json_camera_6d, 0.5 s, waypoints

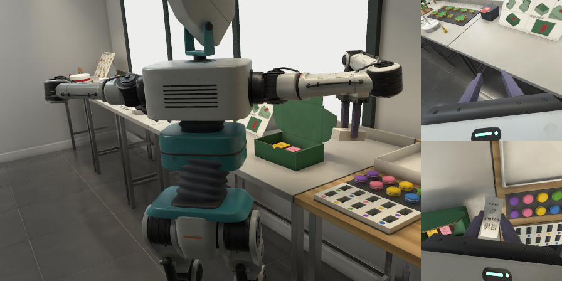R 499 -29 1420, 4 96 29, 28 27 -92, 46. L -219 -98 1809, 32 42 85, 92 6 -38, 56. Base. Camera 582, -6 -95 -30
{"right": {"position": [0.499, -0.029, 1.420], "rotation": [0.958, -0.119, 0.259, 0.283, 0.268, -0.921], "gripper": 0.046}, "left": {"position": [-0.219, -0.098, 1.809], "rotation": [0.207, -0.906, 0.369, 0.925, 0.058, -0.376], "gripper": 0.056}, "base": [0.000, 0.000, 0.000]}

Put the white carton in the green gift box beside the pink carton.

{"right": {"position": [0.382, -0.037, 1.445], "rotation": [0.872, -0.177, 0.457, 0.488, 0.223, -0.844], "gripper": 0.044}, "left": {"position": [-0.219, -0.098, 1.810], "rotation": [0.207, -0.906, 0.369, 0.925, 0.058, -0.376], "gripper": 0.056}, "base": [0.000, 0.000, 0.000]}
